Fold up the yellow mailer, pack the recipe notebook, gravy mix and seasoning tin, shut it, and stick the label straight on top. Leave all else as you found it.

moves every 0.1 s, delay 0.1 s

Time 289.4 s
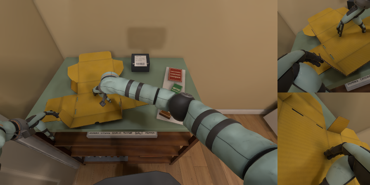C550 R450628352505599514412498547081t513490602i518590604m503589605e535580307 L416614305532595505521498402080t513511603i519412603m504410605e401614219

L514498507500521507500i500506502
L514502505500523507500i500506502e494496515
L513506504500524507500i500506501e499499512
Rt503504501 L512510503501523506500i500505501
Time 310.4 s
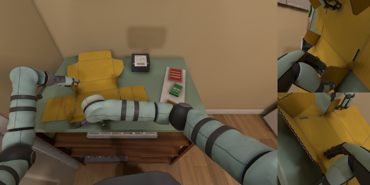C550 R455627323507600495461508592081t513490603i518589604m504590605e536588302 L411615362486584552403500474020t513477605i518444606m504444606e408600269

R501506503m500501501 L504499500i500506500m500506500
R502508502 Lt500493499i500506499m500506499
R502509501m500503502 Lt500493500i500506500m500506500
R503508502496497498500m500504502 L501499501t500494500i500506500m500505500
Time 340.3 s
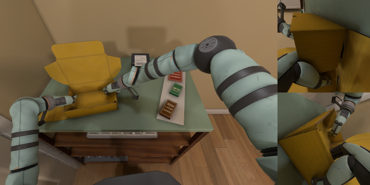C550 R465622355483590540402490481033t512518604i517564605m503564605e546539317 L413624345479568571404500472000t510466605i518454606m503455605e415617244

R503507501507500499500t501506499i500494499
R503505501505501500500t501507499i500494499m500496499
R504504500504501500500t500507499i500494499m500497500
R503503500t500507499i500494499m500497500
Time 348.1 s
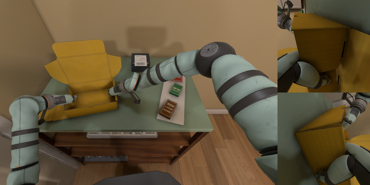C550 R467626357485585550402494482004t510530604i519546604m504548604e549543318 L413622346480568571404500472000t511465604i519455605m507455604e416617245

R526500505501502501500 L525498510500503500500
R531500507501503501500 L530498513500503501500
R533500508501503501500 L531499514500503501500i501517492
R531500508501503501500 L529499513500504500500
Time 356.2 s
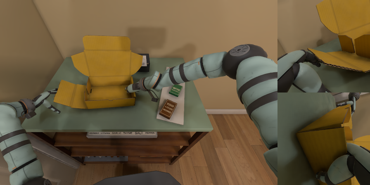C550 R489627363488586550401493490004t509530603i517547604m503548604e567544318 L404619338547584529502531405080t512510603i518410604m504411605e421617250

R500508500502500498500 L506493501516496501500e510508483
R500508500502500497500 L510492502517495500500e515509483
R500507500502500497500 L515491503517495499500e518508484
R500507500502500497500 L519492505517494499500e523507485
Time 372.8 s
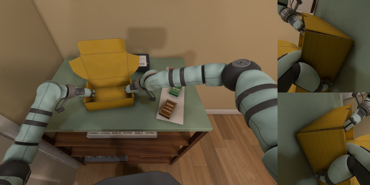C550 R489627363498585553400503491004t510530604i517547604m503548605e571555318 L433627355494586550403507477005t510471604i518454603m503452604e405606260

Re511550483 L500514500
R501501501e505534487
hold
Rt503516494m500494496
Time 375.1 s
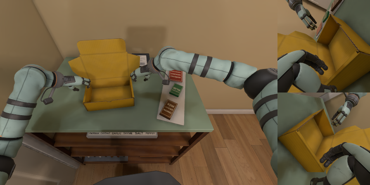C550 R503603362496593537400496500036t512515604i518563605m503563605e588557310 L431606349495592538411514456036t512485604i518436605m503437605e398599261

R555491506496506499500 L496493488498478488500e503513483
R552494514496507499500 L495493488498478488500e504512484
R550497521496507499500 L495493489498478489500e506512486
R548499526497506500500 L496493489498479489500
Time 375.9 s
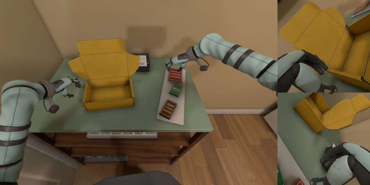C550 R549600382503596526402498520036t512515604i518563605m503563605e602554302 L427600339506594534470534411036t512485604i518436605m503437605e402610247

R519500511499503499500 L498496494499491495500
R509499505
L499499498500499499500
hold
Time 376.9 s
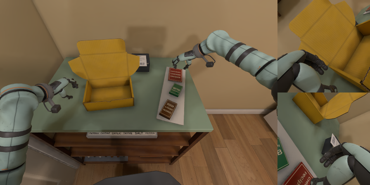C550 R555600385505597525403499522036t512515604i518563605m503563605e601554303 L426600338508594534480535408036t512485604i518436605m503437605e404611246

hold
hold
R500498498 L500498499e503501503
R500497498 Le502503505
Re501502502 L500497499e498505507
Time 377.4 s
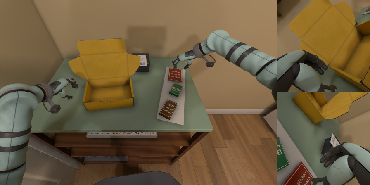C550 R555600385505597525403499522036t512515604i518563605m503563605e602554303 L426599337508594534480535408036t512485604i518436605m503437605e404611246

Re502504502 Le495507509
Re503506502 Le494508511
R499497499e504508503 Le493510513
Re504510503 Le491511515
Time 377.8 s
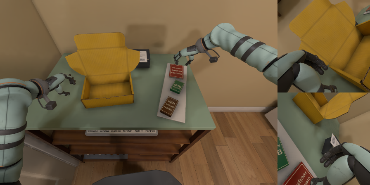C552 R555593382505597525403499523036t512515604i518563605m503563605e604550301 L427593335508594534480535408036t512485604i518436605m503437605e402609247

Re504511503 Le490511517
Re504512503 Le489510518
Re504512504 Le489510518
Re503512504 Le489509518
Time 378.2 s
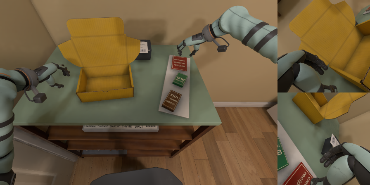C554 R556584377505597525403499523036t512515604i518563605m503563605e606544297 L427583330508594534480535408036t512485604i518436605m503437605e399603248

Re502512504 Le489507517
R500498499e502511504 L500498498e489506516
Re501510504 Le490505514
R500499499e500509504 L500499499500500500500e493503511
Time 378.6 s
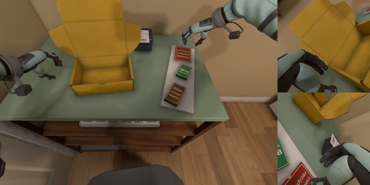C556 R557574372505597525403499523036t512515604i518563605m503563605e609539293 L428573325508594534480535408036t512485604i518436605m503437605e395597250

Re500507503 Le496502507
R499499498 L499499499
hold
hold
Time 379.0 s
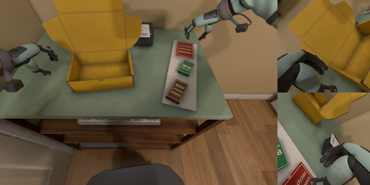C557 R557570370505597525403499523036t512515604i518563605m503563605e610538291 L428570323508594534480535408036t512485604i518436605m503437605e392594251

hold
L500500499
hold
R500499499i500501500
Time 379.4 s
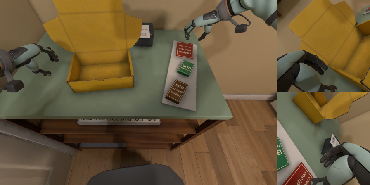C557 R557571370505597525403499523036t512515604i518563605m503563605e610538291 L428570323508594534480534408036t512485604i518436605m503437605e392594251

Rt500492501i500511500m500505500
Rt500476499i500527496m500519499
Rt500463491i500536490m500534493
Rt499465487i500532488m500538488
Rt500476486i500522488 L500499499
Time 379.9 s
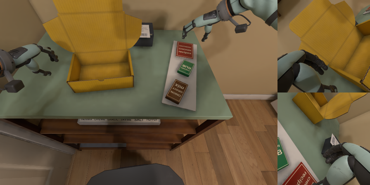C557 R557570370505597525403499523079t512493604i518588601m503582604e610538291 L428570323508594534480534408036t512485604i518436605m503437605e392594251

Rt501489491m501516491
Rt501495495
Rt501498498
R500500500t500503503i500496503m500495504
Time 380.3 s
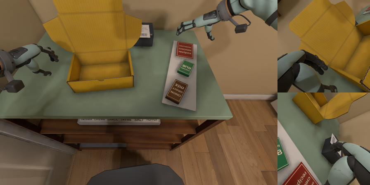C557 R557571370505597525403499523081t512470590i518610590m504610592e610538291 L428570323508594534480534408036t512485604i518436605m503437605e392594251

R501503503t500504504i500490508m500495504
R502508509m500495504
R503514517501500501500t500503502i500496503m500495504
R503519523i500498502m500495504
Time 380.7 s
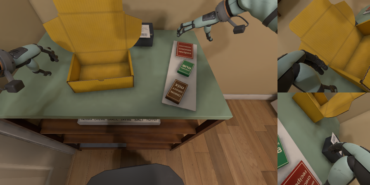C557 R558574374505597525403499523081t513473593i518601597m504605595e607541294 L428570323508594534480535408036t512485604i518436605m503437605e392594251

R504521525t500502501i500499501
R504519523501499500500t500503502
R502513517t500503502
R501507509501500500500t500501501i500498501m500499501
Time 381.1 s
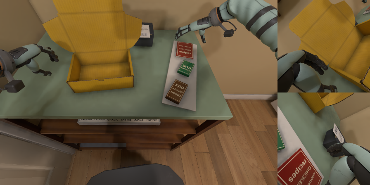C557 R559583384503597525402497522081t513476595i518600598m504601599e598546300 L428570323508594534480534408036t512485604i518436605m503437605e392594250

R501502503t500504502i500496502m500497501
Rt500501501i500500499m499500500
Ri500501499m500501499
Ri500502499
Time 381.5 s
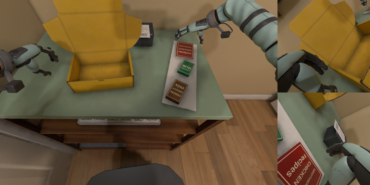C557 R560584386503597526402497522081t513479597i518598599m504599600e597547301 L428570323508594534480535408036t512485604i518436605m503437605e392594251

R499500498t500501500i500502499m500499500
R499505498t500504502i500499501m500498501
R500512498t500501500i500501500m500501500
R500518498t500504502i500497501m500499500
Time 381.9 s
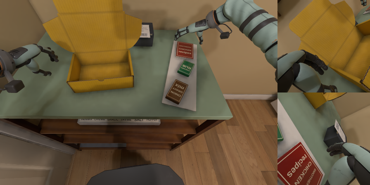C557 R560586386503596526402497522081t513481598i518600598m504599599e597548301 L428570323508594534480534408036t512485604i518436605m503437605e392594251

R499520498t500499499i500499500m500500501
R499518498
R500513498t500498499i500501500
R500508498
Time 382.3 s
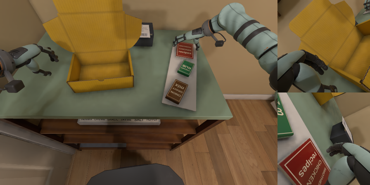C557 R559594386503597526402497522081t513481598i518598598m504600600e597552301 L428570323508594534480534408036t512485604i518436605m503437605e392594250

R500504499t500499500m500500499
hold
hold
R499498498
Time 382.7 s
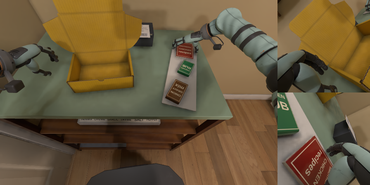C557 R560597386503597526402497522081t513480598i518599598m504599599e597553301 L428570323508594534480534408036t512485604i518436605m503437605e392594250

hold
Rt500503502i500496503m500497503
Rt500504502i500495503m500496503
Rt500504502i500494503m500495503
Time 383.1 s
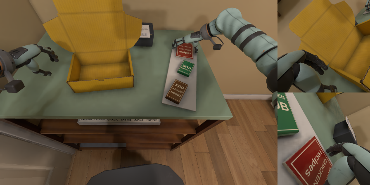C557 R559597386503597526402497522081t513482599i518596600m504597601e597553301 L428570323508594534480534408036t512485604i518436605m503437605e392594251

Ri500493504m500494503
Ri500495503m500495503
Rt500501501i500495503m500495503
Rt500502501i500494502m500495501
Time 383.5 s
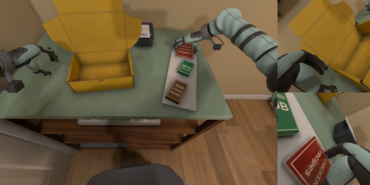C557 R559597386503597526402497522081t513484600i518591603m504592604e597553301 L428570323508594534480534408036t512485604i518436605m503437605e392594251

Rt500503502m500494501
Rt500505503m500495500
Ri500496501m500495500
Rt500506503i500493501m500496500
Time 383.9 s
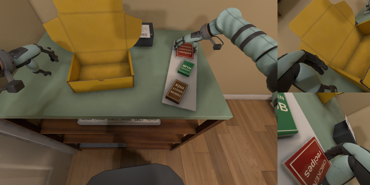C557 R559597386503597526402497522081t512487602i517587605m504585605e597553301 L428570323508594534480534408036t512485604i518436605m503437605e392594251

Rt500502501m499500500
Rt500503501i500496501
Rt500508502i500496501m500498500
Rt500514504i500493502m501495500
Rt500516504i500490502m501494500
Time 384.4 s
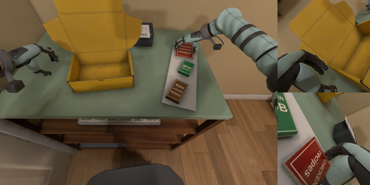C557 R559597386503597526402497522081t512489603i517585605m503585605e597553301 L428570323508594534480534408036t512485604i518436605m503437605e392594251

Ri500489502
R500498499m500494500
R500494499t501515503
R500488499
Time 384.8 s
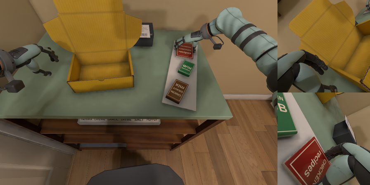C557 R560597386503597526402497522081t512489603i517584605m504584605e597553301 L428570323508594534480534408036t512485604i518436605m503437605e392594251

R500481498
R500476498
R500475498
R500480498e499489502
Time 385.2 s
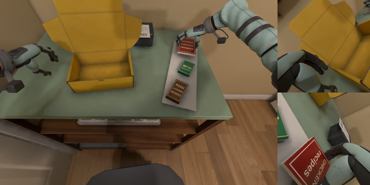C557 R559589386503596526402497522081t513490603i517584605m504584605e597550301 L428570323508594534480534408036t512485604i518436605m503437605e392594250

R499486499
R499492499
hold
hold
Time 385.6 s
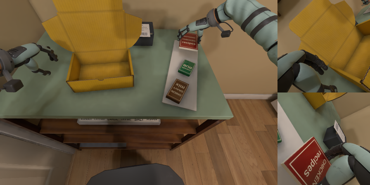C557 R559584385503597526402497522081t513490603i517584605m504584605e598546301 L428570323508594534480534408036t512485604i518436605m503437605e392594251

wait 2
R500494499
R500488498
R497481495500499500500
R492476490
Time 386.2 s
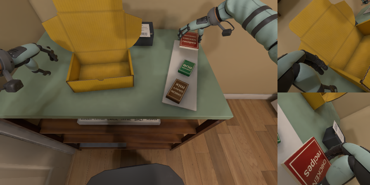C557 R560582385503597526402497522081t513490603i517584605m504584605e598545301 L428570323508594534480534408036t512485604i518436605m503437605e392594250

R483477481500498500500
R474481472500497500500
R465488464500496500500
R459494458500495500500
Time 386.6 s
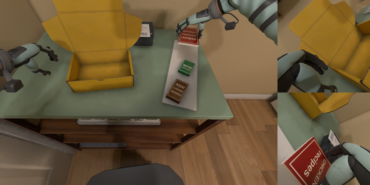C557 R551572376503596527402498518081t513490603i517584605m504584605e604540297 L428570323508594534479534408036t512485604i518436605m503437605e392594251

R457497455499494500500e508494493
R456497455499494501500e503493497
R455497459499495501500t500513503i500491502m500494501
R453498464500495501500
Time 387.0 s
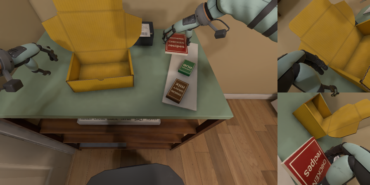C557 R534571359501596527401498511081t513490603i517584605m504584605e606538294 L428569323508594534479534408036t512485604i518436605m503437605e392594251

R449499472500494501500
R447499481499493500500
R445499488499493500500
R444499491500494501500
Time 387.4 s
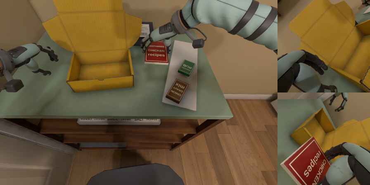C557 R513571347499596526400498503081t512489603i517584606m504584606e599538300 L428570323508594534480534408036t512485604i518436605m503437605e392594251

R444499493501494501500
R444499493501494501500
R444500493500494501500e452500515
R445500493500494501500
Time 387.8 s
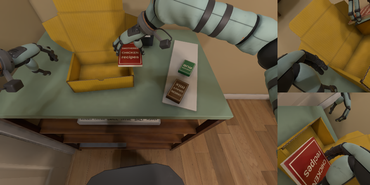C557 R488572344496597526400498494081t512489603i517584606m504584606e580539309 L428570323508594534480534408036t512485604i518436605m503437605e392594251

R452504494501495500500
R462510495501496500500
R476519497
R488525499500499501500
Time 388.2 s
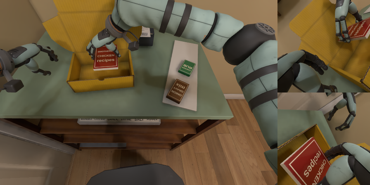C557 R467575341495597525401498486081t512489603i517584606m504584606e561540313 L429570323508594534480534408036t512485604i518436605m503437605e392594251

R496529499
R500531499501500501500
R501528499
R501523499
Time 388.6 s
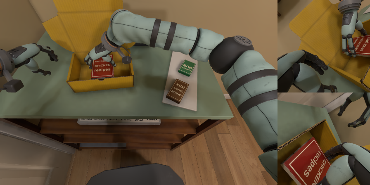C557 R463588341494597525401497485081t512489603i517584606m504584606e558548312 L429570323508594534480534408036t512485604i518436605m503437605e392594251

R502516499
R502510499
R501505499
R501502499
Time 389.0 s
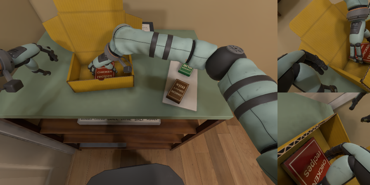C557 R463596341493596526401497485081t512489603i517584606m504584606e558553312 L429570323508594534480534408036t512485604i518436605m503437605e392594251

hold
hold
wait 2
R502498499
hold
